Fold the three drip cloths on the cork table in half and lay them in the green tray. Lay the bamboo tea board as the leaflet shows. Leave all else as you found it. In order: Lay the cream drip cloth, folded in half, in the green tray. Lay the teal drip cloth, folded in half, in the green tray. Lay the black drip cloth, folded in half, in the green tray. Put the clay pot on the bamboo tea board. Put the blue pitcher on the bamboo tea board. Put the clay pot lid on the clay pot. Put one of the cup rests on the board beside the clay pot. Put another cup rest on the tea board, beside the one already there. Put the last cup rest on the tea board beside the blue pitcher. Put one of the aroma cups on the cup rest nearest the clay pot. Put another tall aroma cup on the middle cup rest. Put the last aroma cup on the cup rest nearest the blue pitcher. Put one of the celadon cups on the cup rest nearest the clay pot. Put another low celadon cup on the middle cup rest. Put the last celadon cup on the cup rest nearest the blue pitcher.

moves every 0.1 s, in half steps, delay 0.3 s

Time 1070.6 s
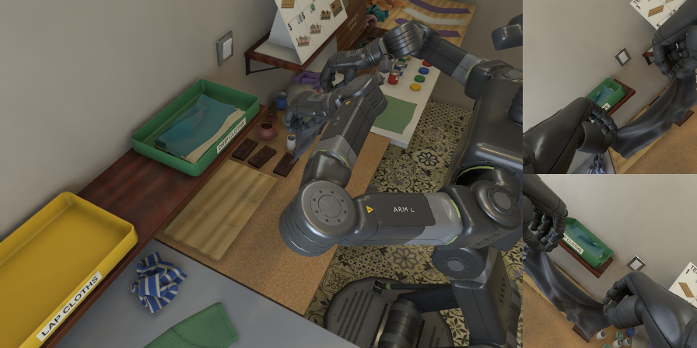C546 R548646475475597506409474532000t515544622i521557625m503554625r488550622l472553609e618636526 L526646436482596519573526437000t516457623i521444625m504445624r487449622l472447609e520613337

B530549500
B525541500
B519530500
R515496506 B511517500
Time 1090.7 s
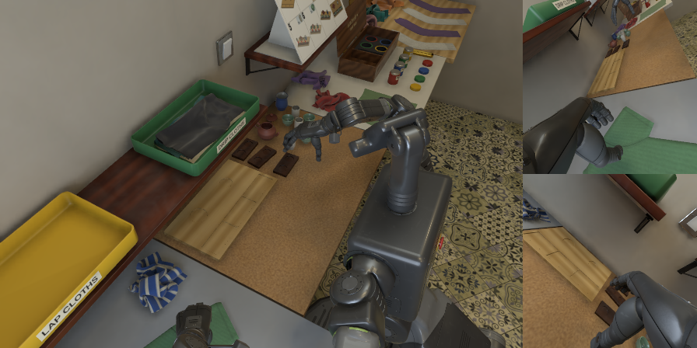C546 R535712482489599502406489533096t515491623i521604625m503604626r487604622l472603603e619699520 L468726341499599510508510401046t515484624i521423625m504422625r487422622l472420609e528674265

R499502502
B501499500
B506493500
B515482500
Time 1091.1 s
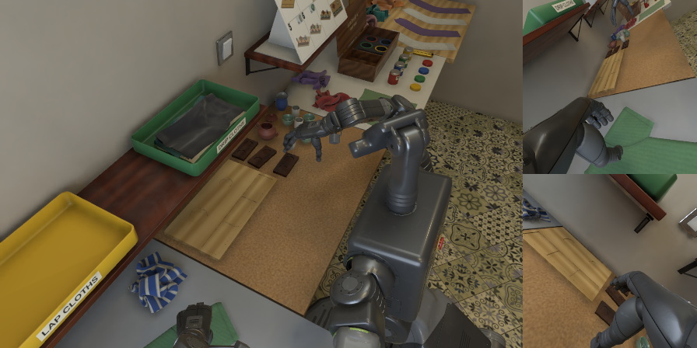C546 R535711482489599502406489533096t515491623i521604625m503604626r487604622l472603603e619698520 L469726341499599510508510401046t515484624i521423625m504422625r487422622l472420609e528673265

B522472500
B523471500
R500504510498500499500 B517479500
hold
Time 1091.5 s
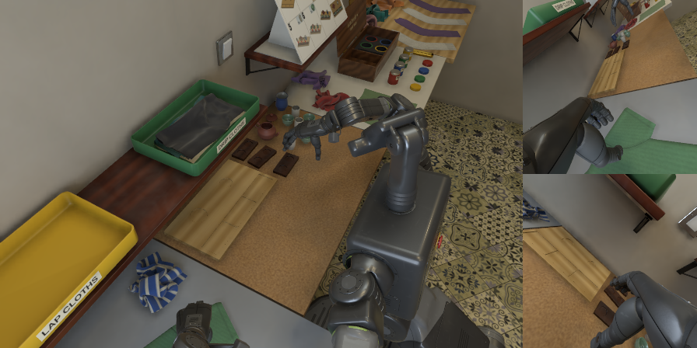C546 R535711484489599503406489533096t515491623i521604625m504604626r487604622l472603603e618698523 L468726344499599511508511401046t515484624i521423625m504422625r487422622l472420609e527673269

hold
R502492484
hold
hold
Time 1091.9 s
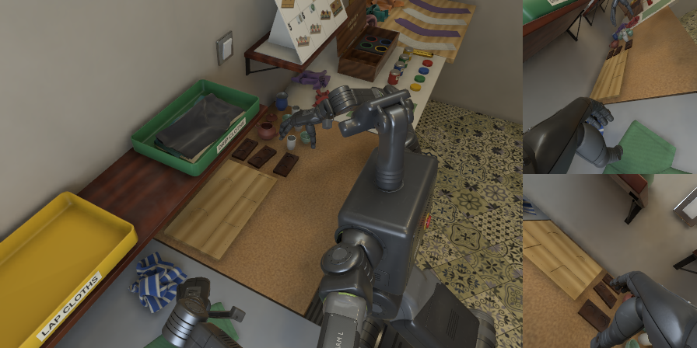C546 R533713499490599501406490533096t515491623i521604625m503604626r487604622l472603603e617698535 L466726358499600509508509401046t515484624i521423625m504422625r487422622l472420609e525673280

hold
hold
hold
hold
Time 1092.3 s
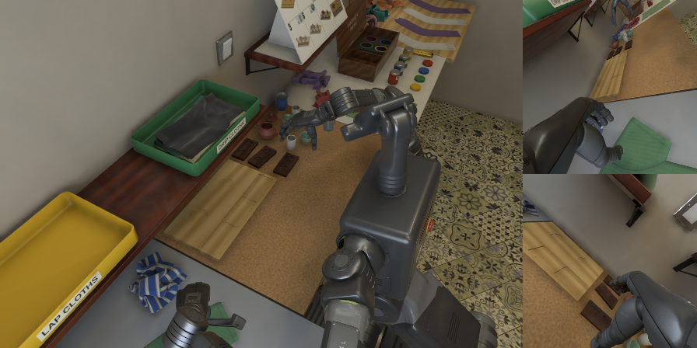C546 R533712496490599502406490533096t515491623i521604625m503604626r487604622l472603603e616698534 L466726355499599510508510401046t515484624i521423625m504422625r487422622l472420609e526673279

R504504505502496501500
R508512513503490500500t500499500m501501500r501501500
R513520522503482500500
R514524528504476498500i500501500m500501500r500501500l500501500
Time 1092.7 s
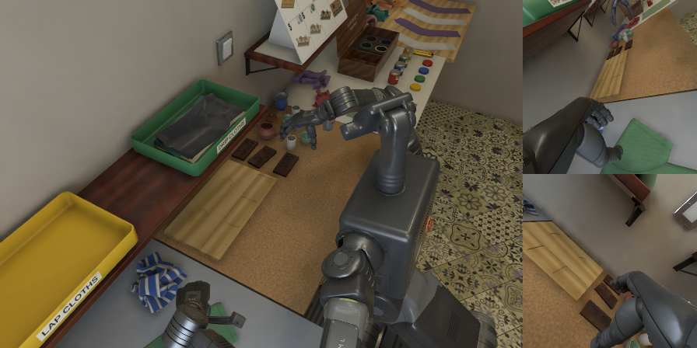C546 R533712496490599502406490533096t515491623i521604625m503604626r487604622l472603603e616698534 L466726356499599510508510401046t515484624i521423625m504422625r487422622l472420609e526673279

R514526531506474499500
R514528531506474502500t501499500m500501500r500501500
R514528531504476501500
R514526531504476501500l499502499
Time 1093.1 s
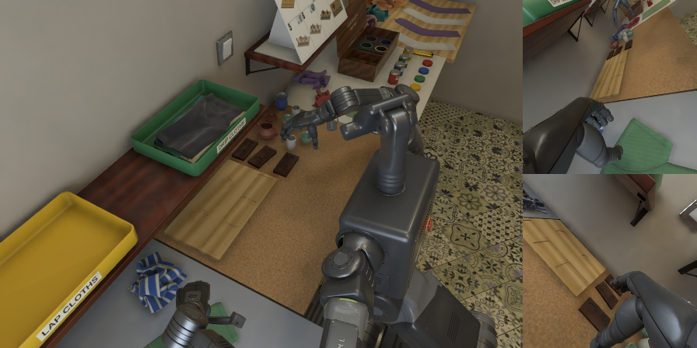C546 R535715500490599503403490523096t514490623i521604625m504604626r488605622l472603603e627695532 L466726356499599510508510401046t515484624i521423625m504422625r487422622l472420609e526673279

R512524531506474499500i500502499
R509524532506474499500m500501500r500501500
R509524532506474499500i500503499l500501499
R509522532506476502500t500499500
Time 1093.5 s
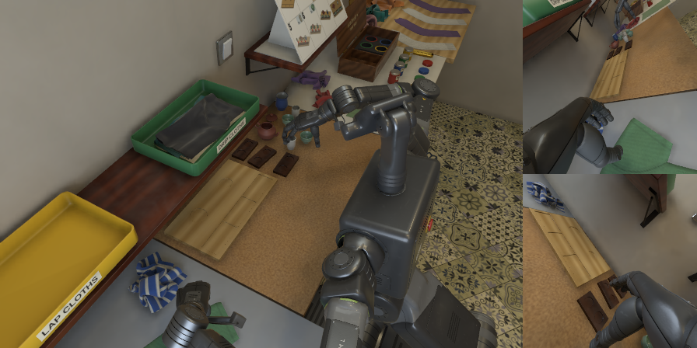C546 R537721506489599505401489505096t515488623i521603625m504605626r488606622l473602604e640686528 L466726356499599510508510401046t515484624i521423625m504422625r487422622l472420609e526673279

R509522532506476502500
R509522532504474501500
R506522532504474501500
R504520535506474502500
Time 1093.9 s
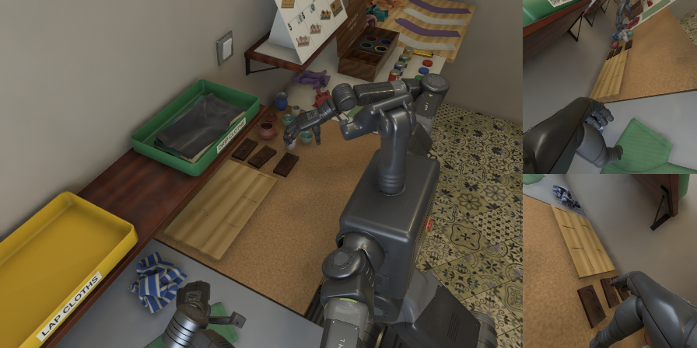C546 R539726512488599507401489487096t515488623i521604625m504606626r488607622l472602604e645680525 L466726356499599510508510401046t515484624i521423625m504422625r487422622l472420609e526673279

R502520537506474502500
R500520537504474501500
R497520540504474501500
R493516540506474502500
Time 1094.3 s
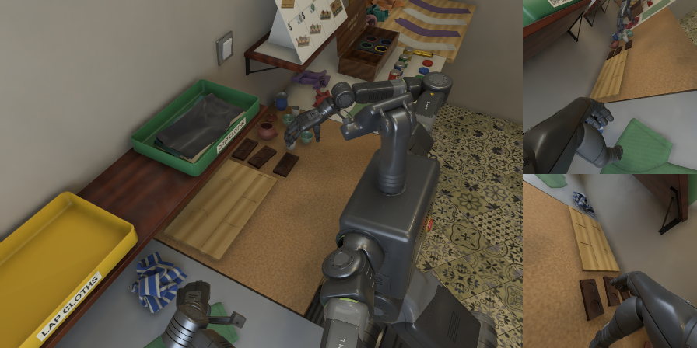C546 R540730518486599508405489470096t515488623i521606624m504606626r488607622l473601604e647679524 L466726356499599510508510401046t515484624i521423625m504422625r487422622l472420609e526673279

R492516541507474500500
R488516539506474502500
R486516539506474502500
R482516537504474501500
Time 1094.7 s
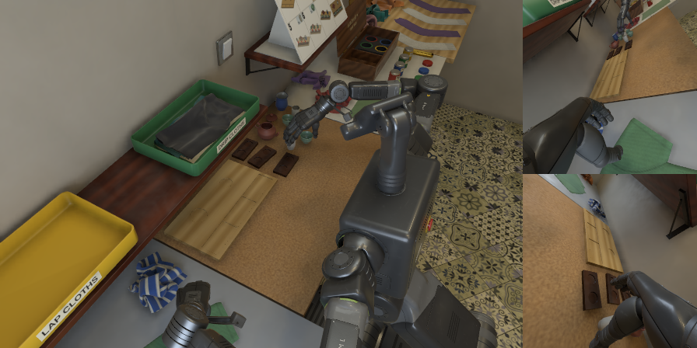C546 R540734526483598509412489453096t515488623i521606624m504606626r488607622l473601604e644683526 L466726356499599510508510401046t515484624i521423625m504422625r487422622l472420609e526673279

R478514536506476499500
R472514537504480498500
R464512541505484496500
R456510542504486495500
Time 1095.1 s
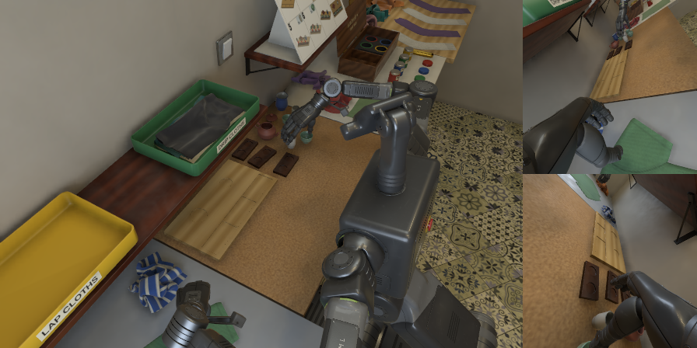C546 R537737534481598509422490438096t515488623i521606624m504606626r488607622l473601604e638690529 L466726356499599510508510401046t515484624i521423625m504422625r487422622l472420609e526673279

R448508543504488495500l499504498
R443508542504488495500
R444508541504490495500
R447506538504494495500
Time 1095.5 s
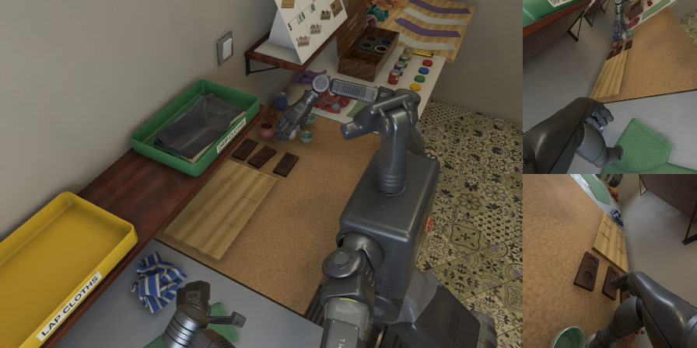C546 R531740541481598509430493429096t515488623i521606624m504606626r488607622l473601604e626700532 L466726356499599510508510401046t515484624i521423625m504422625r487422622l472420609e526673279

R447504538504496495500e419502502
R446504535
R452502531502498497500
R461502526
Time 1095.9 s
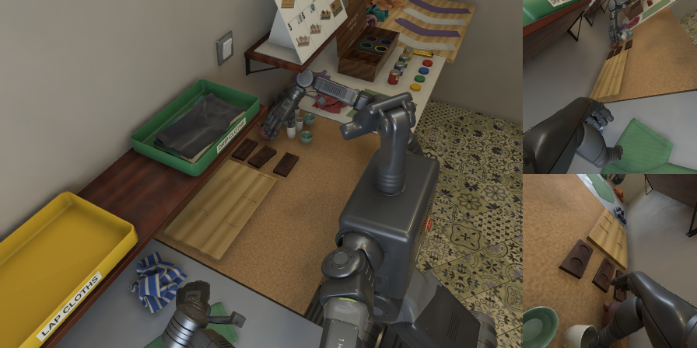C546 R520741549484598510435497424096t515488623i521606624m504606626r488607622l472605602e609707533 L466726356499599510508510401046t515484624i521423625m504422625r487422622l472420609e526673279

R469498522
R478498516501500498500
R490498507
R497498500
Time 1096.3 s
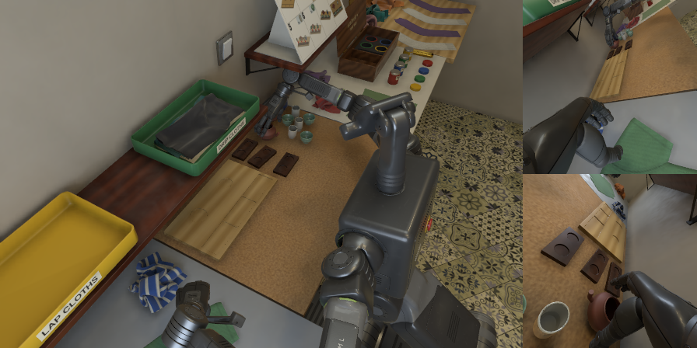C546 R510742556486599510436499423096t515488623i521606624m504606626r488607622l472605602e594706532 L466726356499599510508510401046t515484624i521423625m504422625r487422622l472420609e526673279

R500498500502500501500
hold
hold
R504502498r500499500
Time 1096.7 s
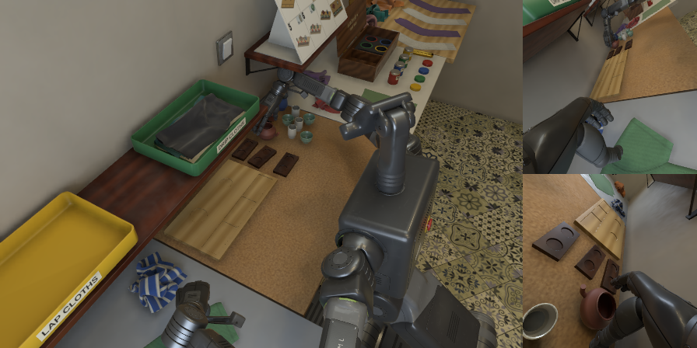C546 R507743558487599510436500423096t515488623i521606624m504606626r488607622l472605602e588705532 L466726356499599510508510401046t515484624i521423625m504422625r487422622l472420609e526673279

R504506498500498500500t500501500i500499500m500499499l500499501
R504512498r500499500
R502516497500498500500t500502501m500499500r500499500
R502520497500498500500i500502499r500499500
